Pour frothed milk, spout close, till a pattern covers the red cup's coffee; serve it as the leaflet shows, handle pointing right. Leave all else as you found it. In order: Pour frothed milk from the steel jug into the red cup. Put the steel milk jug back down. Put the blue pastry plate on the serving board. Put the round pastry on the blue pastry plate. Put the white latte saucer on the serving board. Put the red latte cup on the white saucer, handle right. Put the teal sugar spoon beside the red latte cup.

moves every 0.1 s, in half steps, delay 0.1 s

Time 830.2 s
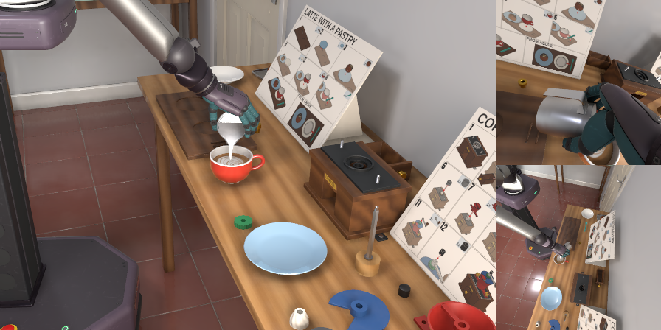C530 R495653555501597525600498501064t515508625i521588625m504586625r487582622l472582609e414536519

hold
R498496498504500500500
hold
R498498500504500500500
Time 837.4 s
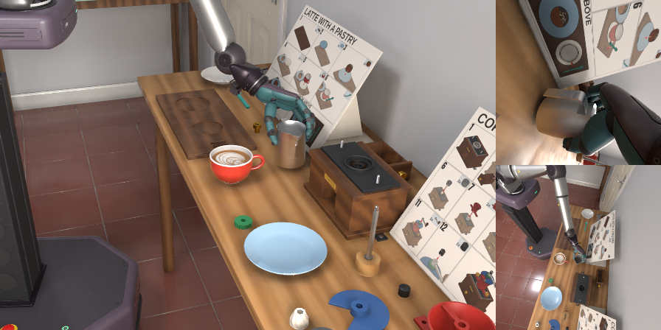C530 R529660555520571432596500528064t515508625i521588625m504586625r487582621l472582609e455546609

R498510500t502531495i499481498m501490498r500496500
R498504500t500511500i500493500m500497500r500499500
R498504500t500499500i500501500m500501500r500501500l500501500
Rt500497500i500503500m500503500r500503500l500503500
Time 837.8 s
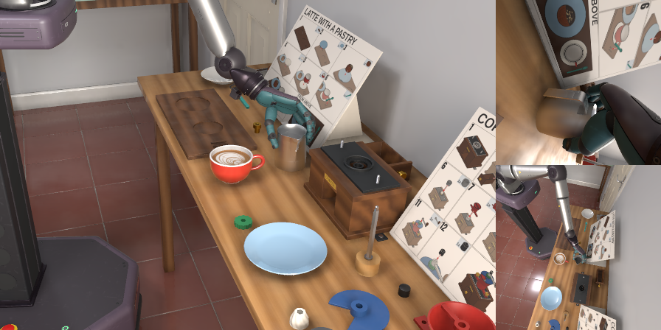C530 R530662555521569431596500529066t515507625i521588625m504586625r487582622l472582609e455549609

Rt500496500i500505500m500505500r500505500l500505500
Rt501483499i500513500m500516500r501519500l500516496
Rt500483498m500516500r500520500l500517494
Rt500490499m500510500
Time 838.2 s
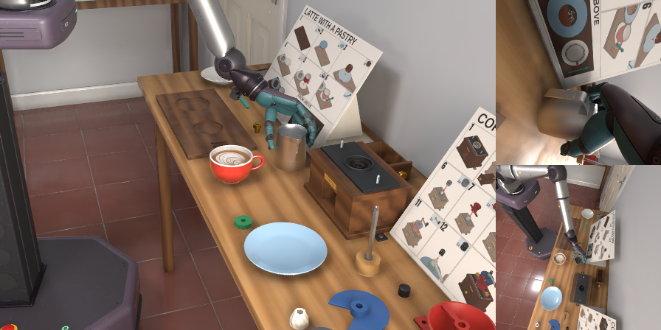C530 R530663555521570431596500529091t515494625i521600626m504599626r488596622l472595607e455550609

Ri500502500
hold
R498498498
R498498496
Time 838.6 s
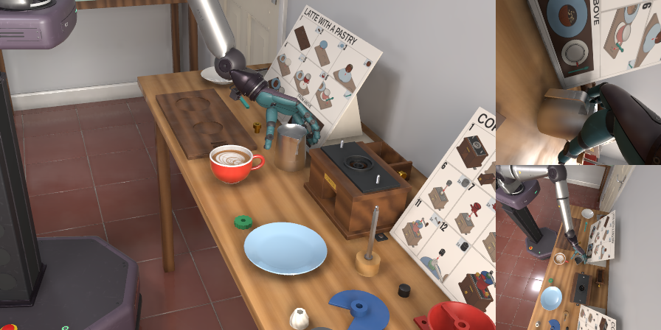C530 R529663555521570431596500529096t515489623i521602625m504604626r487605622l472602604e455550609

hold
hold
hold
R498486502
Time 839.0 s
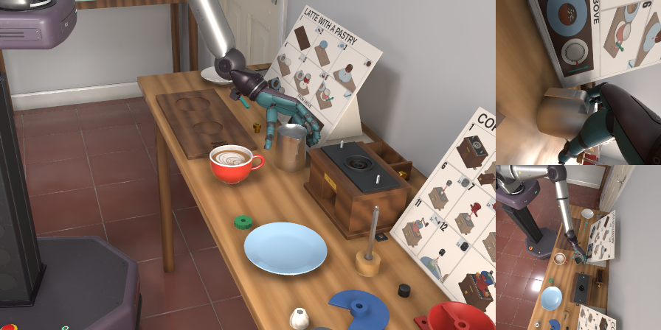C530 R529663555521570431596500529096t515489623i521602625m504604626r487605622l472602604e455550609

R495474506
R495450512
R493430515
R492416519
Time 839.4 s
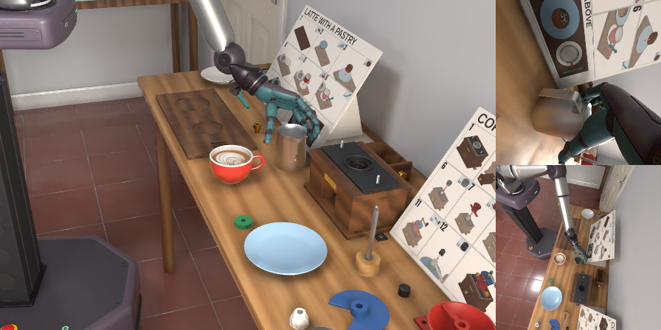C530 R529658556521570431596500529096t515489623i521602625m504604626r487605622l472602604e454547610

R492414519
R492428517
R495446512
R495468506
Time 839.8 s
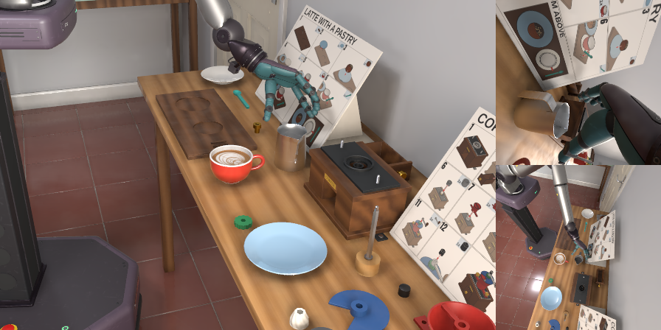C530 R528645560521570431596500529096t515489623i521602625m504604626r487605622l472602604e450536613

hold
hold
hold
hold
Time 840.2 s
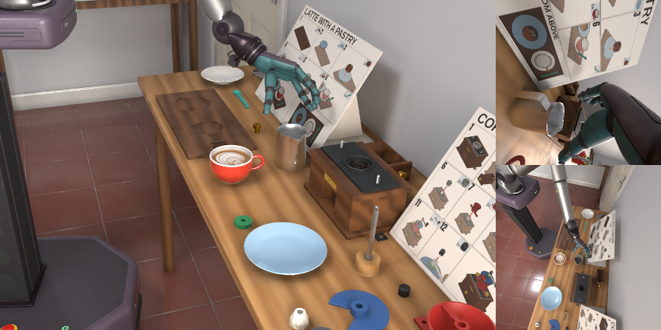C530 R528642560521570431596500529096t515489623i521602625m504604626r487605622l472602604e448533614

hold
Ri501502499r500492501l500499500
Ri502503499m502501500r501463495l502480506
Rt500499500i502504499m502502500r502439469l505451496
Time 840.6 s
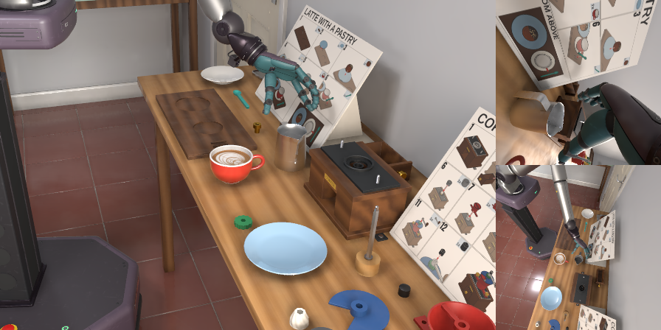C530 R528642560521570431596500529096t515489623i521601626m504604626r487599622l473599605e448533614

Rm502502500r502449451l507443468
Ri501503499r501478456l503464451
Rr501496479l501490464
Rl500501484
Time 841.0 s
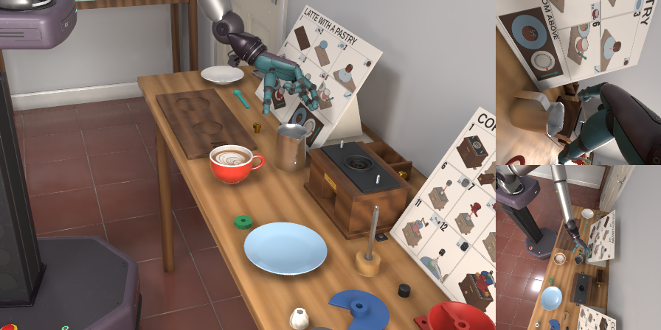C530 R528642560521570431596500529096t515488623i523606624m506606626r489540572l479538569e448533614

Rr501500498l501500497
R497498492502500498500r500500498l501500498
R492496479506502495500r500500498l500500498
R482494450511502487500r500500498
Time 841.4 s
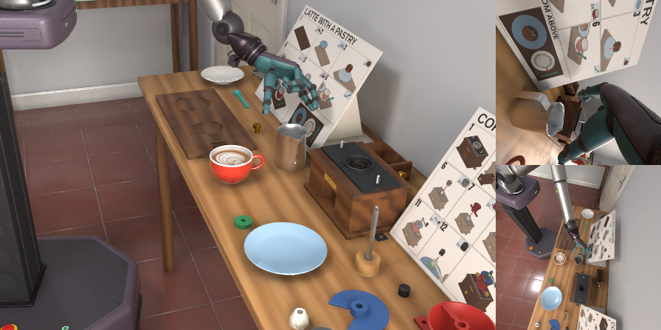C530 R528642560521570431596500529096t515488623i524606624m506606626r490540569l479538561e448532614

R469494417520502480500r500500498
R458500386526502472500t500511501i500488501m500488499r500500498
R450506363533500465500
R445516351538500459500t500513501i500488500m500488500
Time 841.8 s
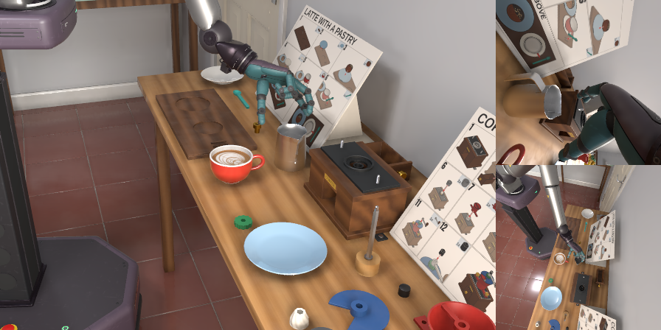C530 R523642547528574439595486527089t515494624i523598626m506599625r490540567l479538560e450528597

R441522346540500457500t500512500i500489500m500487501
R439528344540502457500t500512500i500488500m500488500
R439532344540502457500t500511500i500488500m500488500
R439538344540502457500t500511500i500488500m500488500
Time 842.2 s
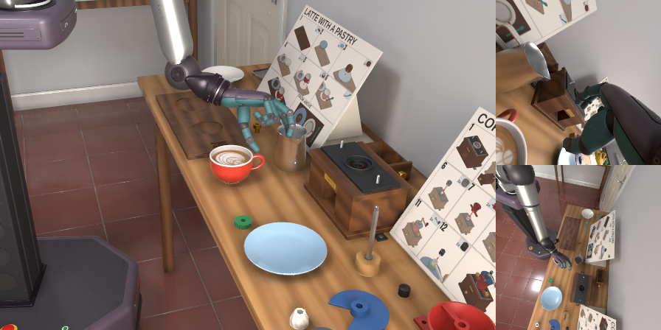C530 R515646522546577455589459520059t515509624i523583625m506584625r490540566l479538560e448532564

R441542346540500457500t500510500i500488500m500488500
R441546346538500459500t500509500i500488500m500488500
R441548348538500459500t500509500i500488500m500488500
R442552356535502461500t500510500i500494500m500495500
